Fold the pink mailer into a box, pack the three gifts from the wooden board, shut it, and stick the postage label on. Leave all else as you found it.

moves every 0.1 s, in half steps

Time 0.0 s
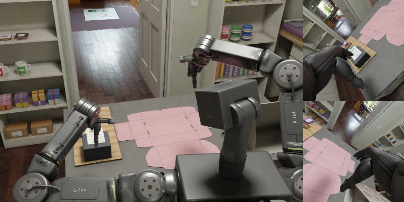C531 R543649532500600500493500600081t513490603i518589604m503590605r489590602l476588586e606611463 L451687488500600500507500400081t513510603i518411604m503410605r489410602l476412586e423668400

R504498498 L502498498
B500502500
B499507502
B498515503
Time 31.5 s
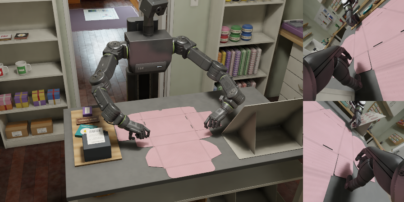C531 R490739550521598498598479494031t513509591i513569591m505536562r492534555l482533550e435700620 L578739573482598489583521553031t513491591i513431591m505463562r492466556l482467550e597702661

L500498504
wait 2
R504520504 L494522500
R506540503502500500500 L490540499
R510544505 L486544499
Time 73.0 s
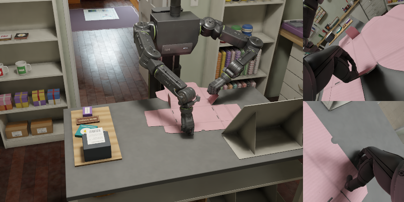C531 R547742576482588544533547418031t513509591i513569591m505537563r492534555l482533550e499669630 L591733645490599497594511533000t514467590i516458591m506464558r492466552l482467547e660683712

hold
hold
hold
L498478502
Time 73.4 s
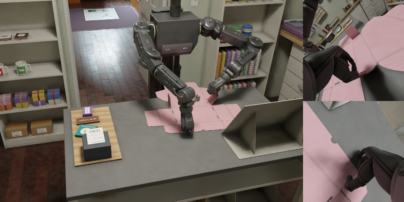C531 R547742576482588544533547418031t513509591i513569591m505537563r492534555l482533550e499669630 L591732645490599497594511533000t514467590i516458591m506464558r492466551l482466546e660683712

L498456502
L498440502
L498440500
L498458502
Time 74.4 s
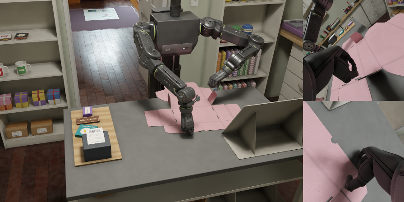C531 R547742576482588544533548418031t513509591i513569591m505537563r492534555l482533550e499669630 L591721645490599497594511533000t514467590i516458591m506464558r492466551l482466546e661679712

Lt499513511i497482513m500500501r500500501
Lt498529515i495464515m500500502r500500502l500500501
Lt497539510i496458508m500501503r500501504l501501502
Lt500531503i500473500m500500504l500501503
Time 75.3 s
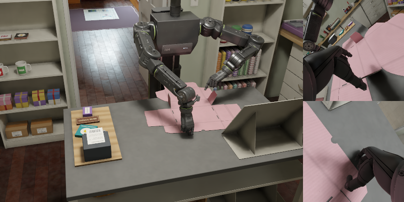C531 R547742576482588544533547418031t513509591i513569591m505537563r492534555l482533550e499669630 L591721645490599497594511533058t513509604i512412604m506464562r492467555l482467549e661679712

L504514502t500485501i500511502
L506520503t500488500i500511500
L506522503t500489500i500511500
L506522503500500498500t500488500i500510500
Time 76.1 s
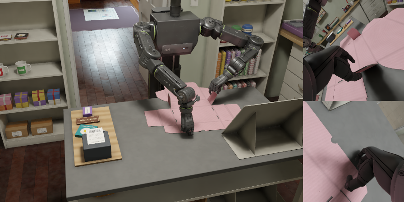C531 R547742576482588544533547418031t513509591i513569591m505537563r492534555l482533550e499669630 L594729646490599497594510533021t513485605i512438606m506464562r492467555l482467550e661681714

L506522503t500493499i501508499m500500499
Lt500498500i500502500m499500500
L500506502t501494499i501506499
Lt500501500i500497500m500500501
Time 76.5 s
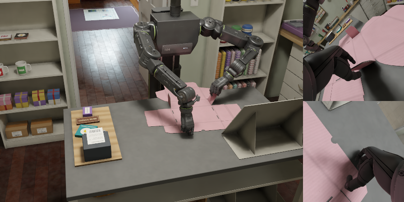C531 R547742576482588544533547418031t513509591i513569591m505537563r492534555l482533550e499669630 L595732646490599497594510533016t513481604i513442605m505464562r492467555l482467550e661682715

hold
hold
hold
hold
L494498500t500495500i500504500
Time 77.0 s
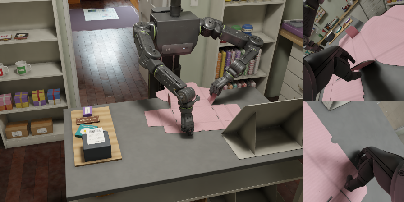C531 R547742576482588544533547418031t513509591i513569591m505537563r492534555l482533550e499669630 L595732646490599497594510533017t513482604i513440605m505464563r492467555l482467550e661682715

L490498499
L486500499t500495500i500504500
L486500499t500496500i500504500
L486498499t500496500i500504500
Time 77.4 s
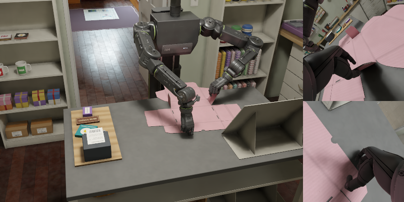C531 R547742576482588544533548418031t513509591i513569591m505537563r492534555l482533550e499669630 L593732646490599497594510533009t513476604i513445605m505464563r492467555l482467550e660682714

L486498499i500504500
L484498501t500496500i500505500
L486498501t500496500i500505500
L488498501t500496500i500505500
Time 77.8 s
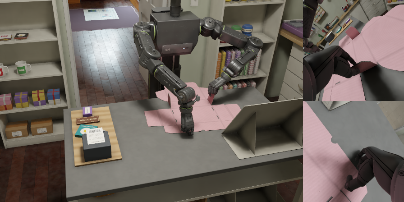C531 R547742576482588544533547418031t513509591i513569591m505537563r492534555l482533550e499669630 L591732645490599497594510533002t513471604i513450605m505464563r492467555l482467550e660683713

Lt500496500i501505500
Lt500496500i501505500
Lt500496500i501505500
Lt499495500i500504500
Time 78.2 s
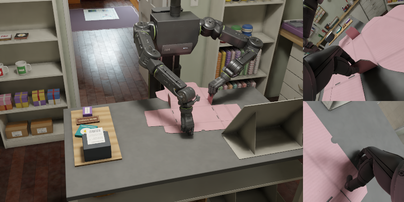C531 R547742576482588544533547418031t513509591i513569591m505537563r492534555l482533550e499669630 L590732645490599497594510533000t513468605i514455606m505464563r492467555l482467550e660683712

L498496502t500496498i500504498
L493480507502500496500t501490496i502511495m500500498r500499498l501500499
L487460511503500492500t502484493i503517492m500500497r500500497l501500498
L483446513503500490500t502483493i503517492
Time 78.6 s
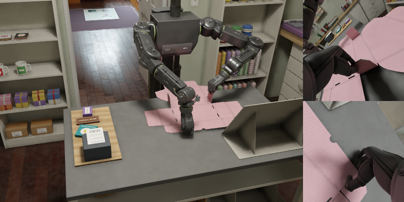C531 R547742576482588544533548418031t513509591i513569591m505537563r492534555l482533550e499669630 L589728646493600498594507533000t513467604i515456605m505464560r492466553l482467548e660682712

L479440516503500490500m500500497r500500498l500500498
L479438516503500490500m500500497r500500498l500500498
L481442514503500490500r500500498e500474476
L487458509503500492500m500500497r500500498l500500498
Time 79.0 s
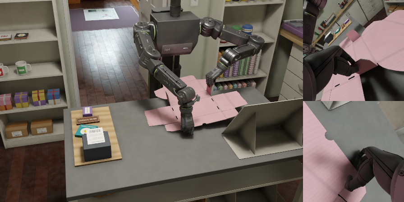C531 R547742577482588544533548418031t513509591i513569591m505537563r492534555l482533550e499669630 L587718649500600499594501533000t513466604i515456605m505464557r492466551l482467546e660678709

hold
Lt502483493m500500497r499500498l500499498
hold
hold
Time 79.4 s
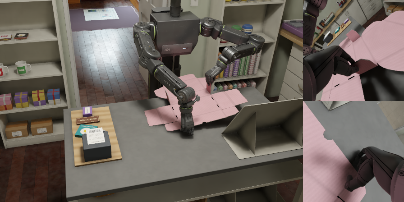C531 R547742576482588544533548418031t513509591i513569591m505537563r492534555l482533550e499669630 L586716649501600500594499533000t513466604i515456605m505464554r491466549l482466544e660677707

R496498520e488482497 Lt503484493m500499499r500499499l500499499
R491498537e467476493
R488498551e455470492
R488498553e459476493
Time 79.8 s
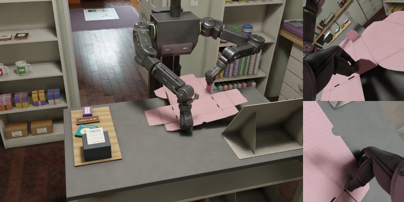C531 R546742582482588544533547418031t513509591i513569591m505537563r492534555l482533550e494665629 L586716649501600500594499533000t513466604i515456605m505463553r492466548l482465543e660677707

R491498539500500500500 Lm500499499r500499499
L500504502
L504528504498502506500
L510556505497502510500
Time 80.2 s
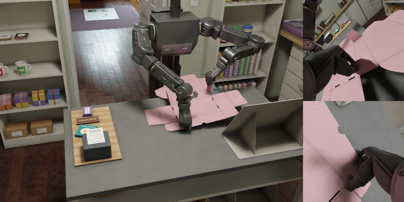C531 R545742586482588544533547418032t513509591i513570591m505537563r492534555l482533550e490662629 L587719649499600500595501532000t513466604i515456605m505462553r492465547l482465543e660677708

L517576507495500514500
L519578507493500515500
L512554505
L506528503
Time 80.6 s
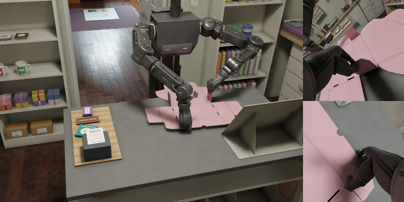C531 R545742586482588544533547418032t513509591i513570592m505536562r492534555l482533550e490662629 L589731650491600497594509532000t513466604i515456605m505462552r492465547l482465543e661682714

hold
L498500500500498500500
hold
L496498502
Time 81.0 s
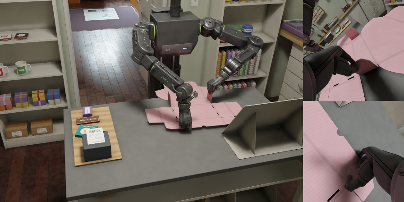C531 R545742586482588544533547418032t513509591i513570592m505536562r492534555l482533550e490662629 L589731649491600497594510533000t513466604i515456605m505462552r492465547l482465543e661682715

Ri500499499
hold
Lt502488495i501512494r500499500
Lt501496499i500504499
Lt500501500i501500500r500501500
Ri500498499 Li501499500r500501500
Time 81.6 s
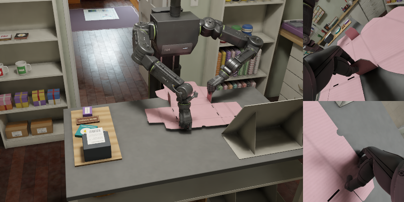C531 R545742586482588544533547418032t513509591i513570591m505536562r492534555l482533550e490662629 L589731650491600497594509533000t512468604i514455606m505462552r492465547l482465543e661682715

Lt501502500i501499500
Lt501502500i500498500
Lt500506500i499493500m500501501r500500501l500500501
Lt500511500i499488500m500501505l500501503
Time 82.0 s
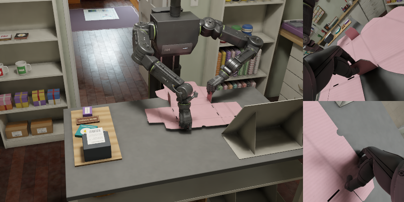C531 R545742586482588544533547418032t513509591i513570591m505536562r492534555l482533550e490662629 L589731650491600497594509533003t513472604i514451605m505462553r492465548l482465544e661682715

Rm500501500 Lt500516500i499484500m500502504r500501505
Ri500498500 Lt500518500i499482500m500500504r500501504l501502503
Lt500519500i499481500m500500505l501501503
Lt499518500i499482500m500500505r500500502
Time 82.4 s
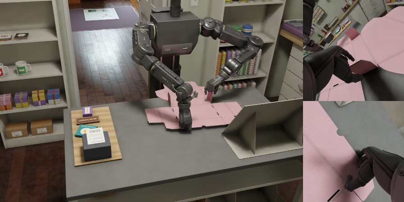C531 R545742586482588544533547418032t513509591i513570591m505537562r492534555l482533550e490662629 L589731650491600497594509533034t513493604i513428606m505463559r492466552l482467548e661682715

Lt500512500
Lm500500502r500500502l500500502
hold
Rm500500501 Lr500500502
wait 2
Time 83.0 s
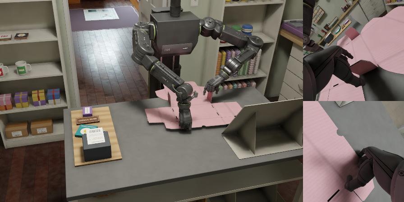C531 R545742586482588544533547418032t513509591i513569591m505537562r492534555l482533550e490662629 L589731650491600497594509533048t513502604i512420606m505463562r492466555l482467550e661682715

L498492502
L498458502
L494424498500498500500
Ri500499499 L472424482502484498500
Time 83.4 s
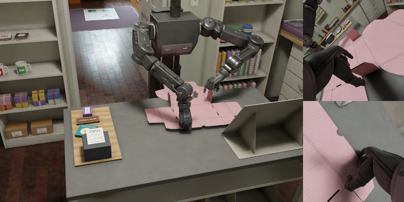C531 R545742586482588544533547418031t513509591i513569591m505537562r492534555l482533550e490662629 L589725650491600497594510533048t513502604i512420606m505463562r492466555l482467550e661680714

L451450462504466498500
L435484447504454496500
L433508439504448496500
L437530439502448496500
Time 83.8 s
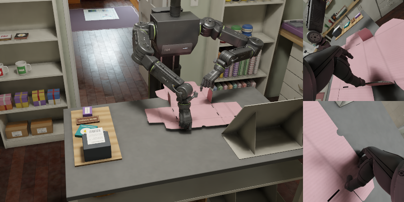C531 R545742586482588544533547418032t513509591i513570591m505537562r492534555l482533550e490662629 L580720642494600498584506554048t513502604i512420606m505463562r492466555l482467550e657682704

L445546442502446496500e452540434
L456562451502446496500
L467576463503446494500
L480588476503448494500
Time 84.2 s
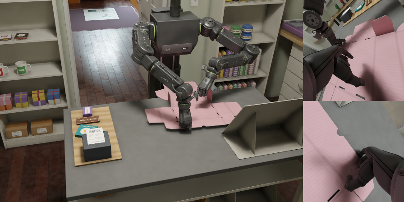C531 R545742586482588544533547418032t513509591i513570591m505537562r492534555l482533550e490662629 L572730632497600499563502578048t513502604i512420606m505463562r492466555l482467550e649689694

Ri500498500 L489590485502450494500
L494574495500464496500
R498498504 L496554500500482498500
R503496508 L498530502
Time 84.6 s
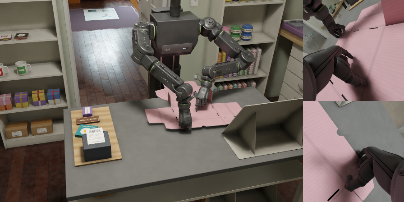C531 R545742586482588544533547418032t513509591i513570592m505537563r492534555l482533550e490662629 L571743630500600500543500590048t513502604i513420606m505463562r492466555l482467550e644698694

R505494514500498500500 L500516504
R505482514
R501470514i500496499
R499460518
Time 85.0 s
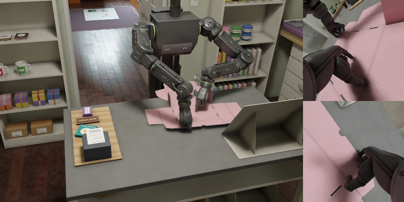C531 R545740588482588544533548419033t513509591i512572592m505537563r492534555l482533550e489661629 L571743630499600499543501590048t513502604i512420606m505463562r492466555l482467550e644699694

R498456522i501494498
R496458530496500498500
R495460537492500497500i501491498 Li501500499
R492468545487498493500i501489498
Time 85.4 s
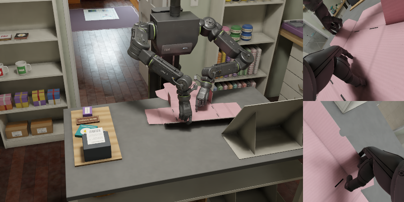C531 R545734592482589542533545417035t513509591i512576592m505536562r492534555l482533550e485655629 L571743630499600499543502590048t513502604i512420605m505463562r492466555l482467550e644699695

R490476551483498491500i502487498e454454508
R491486559479498490500i502486497m500501501e455456510
R491494565477498490500i502484497e453472510 Li500499501
R490502569479498490500i502483497e450496508
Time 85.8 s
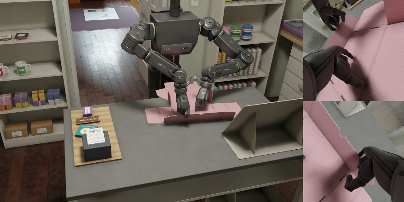C531 R543731600487594530535533412034t513509591i512577592m505535560r492534555l482533550e477647630 L570744630499600500543501590049t513504604i514421605m505463562r492466555l482467550e643699694

R490512569483498491500i503482496e458510505
R489524567485498493500i503481496 Lt500497501i499497500
R491534561487498493500i503484496m500503504
R492536551487498493500i501491498m500501501
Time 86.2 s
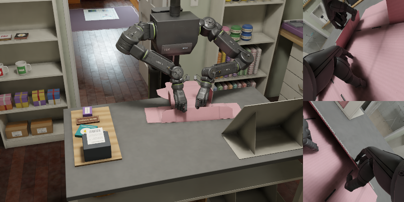C531 R542734610491598519537521410028t513509591i514563589m505537563r492534555l482533550e470649631 L571744630499600500543501590050t513504604i513419606m505463562r492466555l482467550e643699694

R493536541490500495500i501495499 Li499499500
R496528526i500499501m500499499 Lt500491501i499506501m500500499r500500499
Ri499500502 Lt500485501i500513501m500500497r500500498l500500498
R499514514502498500500i499501504 Lt500478501i500520501
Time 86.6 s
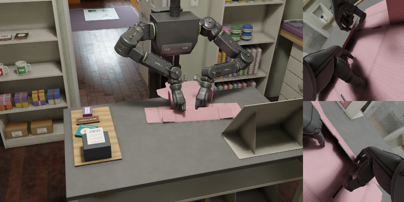C531 R541737614494599514537515408028t513509591i514562587m505537563r492534555l482533550e469652631 L570743630499600500543501590048t513502605i513420606m505463561r492466554l482467550e643699694

Ri499502505 Lm500500497r500500497l501500498
R499512510i499504506 Lt501484500i501515500m500500497l501499498
Ri498505506 Lt501492500i501508500r500500498
Ri498506506 Lt501498500i501503500m500500497r500500498l500500498
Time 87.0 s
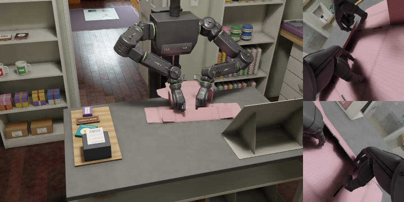C531 R541737615495599513538514409029t513509591i514564588m505536562r492534555l482533550e468652631 L570743630500600500543500590033t512491606i513429607m505463557r492466552l483466547e643698694

Ri498507506 Lt500502500i500499500r500500498l500500498
Ri498507506 Lt500504500i500497500m500500498r500500498
R498512502i498508506 Lt500506499i500496499r499499499l500499499
R501496490i498509506 Lt500507499i500495499m500500501
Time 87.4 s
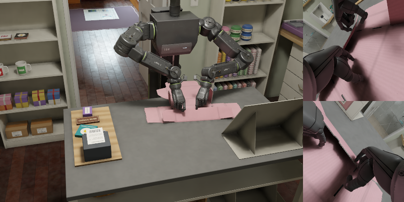C531 R541737615495599513538514409029t513509591i513565590m505536562r492534555l482533550e468652631 L570743630500600500543500590033t512491605i513428607m506463555r492466549l482466545e643699694

R504476476i498510505 Li500494499m500500502r500499501l500500501
R507454457504500504500i498512504e508462503 Lt500508500m500500503r500500502l500501502
R510438445504500504500i499507501 L502510502t500507500i500494500m500500503r500500503l500501502
R511434439504500502500i500502499 L502492502i500493500m500500503l500501502
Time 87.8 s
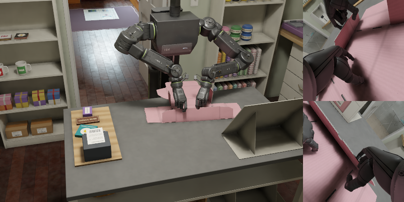C531 R542730609494599515538517409035t513509591i511577595m505536562r492534555l482533550e469648632 L571743630499600499543501590039t512497605i513428606m506463558r492466551l482467546e643699694

R511440439i500498499 L500474502r500500502
R507460457i501496498 L498472502t500503500i499494499m500500504r500500502l500500501
R502478480i501494498 L498480504l500500501
Ri501495498 Lr500500502l501500501
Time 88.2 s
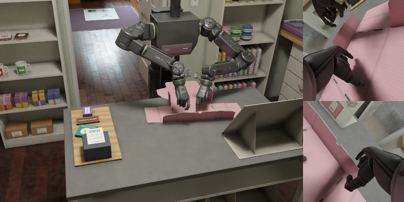C531 R544722600493598517538518409033t513509591i512573593m505536562r492534555l482533550e470644632 L571740630500600500543500590047t512502605i512420606m506463562r492466554l482467548e644697693

Ll501500501
Ri500498499 Ll500500501
Ll500500501
Ll500500501
R500500502
R500502502
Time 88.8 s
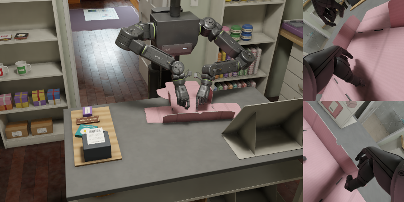C531 R544722600493598516538518409031t513509591i513569591m505536562r492534555l482533550e470644632 L571740630500600501543500590048t512502605i512419605m505463563r492466555l482467550e644697693

hold
hold
R500500500
hold
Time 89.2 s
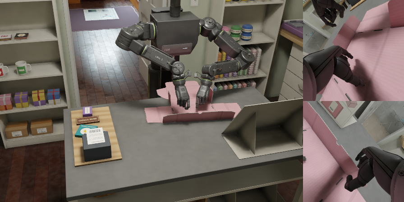C531 R544723600493598516538518409031t513509591i513569591m505536562r492534555l482533550e470644632 L571740630500600501543500590048t512502605i512419605m505463563r492466555l482467550e644697693

hold
Li501500500
Lt500502500i502498500m499499510r500500503l501500501
Lt500505499i504495499m498491526r499499522l501503511
Lt500507499i504493499m498468539r497478543l499492532
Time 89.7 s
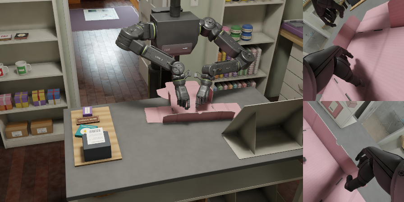C531 R544723600493598516538518409031t513509591i513569591m505536562r492534555l482533550e470644632 L571740630500600501543500590052t512504605i514417605m505463574r492467561l483468553e644697693

Lt500506499i504494499m499450532r497456543l495467539
Lt500504499m500462516r499447524l493448526
Li501499500m500478502r500467506l495456506
Lm500490499r501485498l499476496
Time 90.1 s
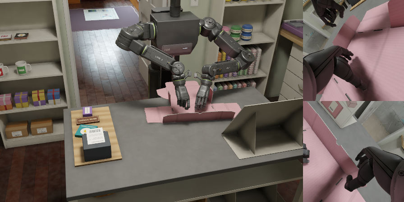C531 R544723600493598516538518409031t513509591i513569591m505536562r492534555l482533550e470644632 L571740630500600501543500590081t512510603i518411604m503417606r489417603l476423591e644697693

Lr500493499l500491496
Rt500500501i500501502m500500501 Lr500495499l500495498
Rt501497506i500505508m499501510r500499504 Ll500496498
Rt501491511i502512512m499508526r499501521l501498511
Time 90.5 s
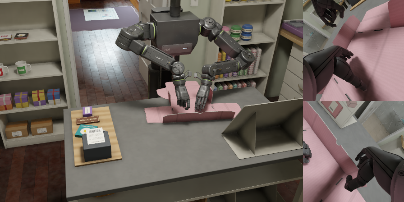C531 R544723600493598516538518409033t513508593i512571594m505536565r492533556l482533550e470644632 L571740630500600501543500590081t512510603i518411604m503411605r489410602l476413586e644697693

Rt500484511i504515510m498532539r498522542l499508532
Rt499484506i504511505m499550531r498548542l494534539
Rt501489502i503505502m499538517r499549525l493554524
Rt500496500i502503500m500523502r500533506l493545505
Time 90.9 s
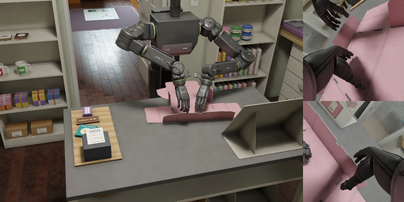C531 R544723600493598516538518409080t513491603i517587604m503579606r490572604l477562592e470644632 L571740630500600501543500590081t512510603i518411604m503410605r489410602l476412586e644697693

Rt499499500m500511500r500517498l499522496
Rt499500500r500509499l501507497
Rm500504500 B499504495
Rl501503499 B496516481
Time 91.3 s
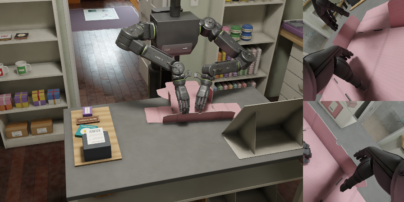C531 R543723600494598517537518409081t513490603i518589604m503590606r490589603l476585587e470644633 L571740630500600501544499590081t512510603i518411604m503411605r489410602l476412586e644697693

Rl500503499 B492529465
B490536458
B492532463
B495519479
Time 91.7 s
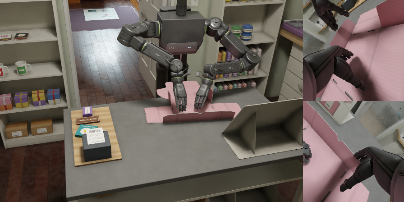C531 R542722607495598517527517405081t513490603i518589604m503590605r490590603l476588586e472644646 L572739634500600500553500585081t512510603i518411604m503410605r489410602l476412586e651697688

hold
hold
hold
hold
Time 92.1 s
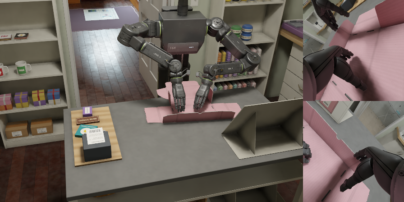C531 R540723606496598517526518405081t513490603i518589604m503590605r490590603l476588586e472644648 L570740633500600501554499584081t512510603i518411604m503410605r489410602l476412586e651697687

hold
hold
hold
hold
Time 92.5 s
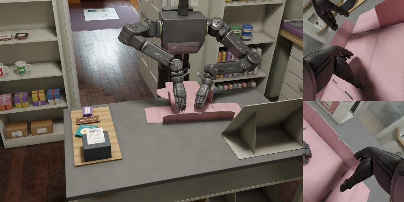C531 R541723607495598517526518405081t513490603i518589604m503590605r490590603l476588586e472644648 L572740634500600500554500584081t512510603i518411604m503410605r489410602l476412586e652697687

hold
hold
hold
R488502473500490500500t500503501i500496501m500496500r500496500l500497502 L494500502500522500500
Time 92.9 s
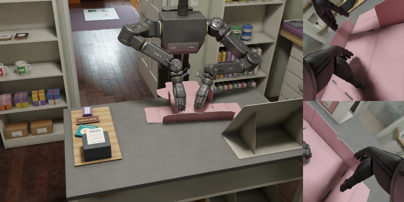C531 R541723607496598517526518405081t513490603i518589604m503590605r490590603l476588586e472644648 L571740634500600501554500584081t512510603i518411604m503410605r489410602l476412586e652697687

R473506440502480502500t500509501i500491501m500490500r500491500l500493504 L486500503500544500500
R465508419502468502500t500511501i500491501m500488500r500489499l500492504 L482500501500560500500
R463508413504460502500t500506500m500495500r500496499l500495502 L480500502500564500500
R465508417504452502500t500504500i500496500m500496500r500496500l500497501 L482500501498564502500
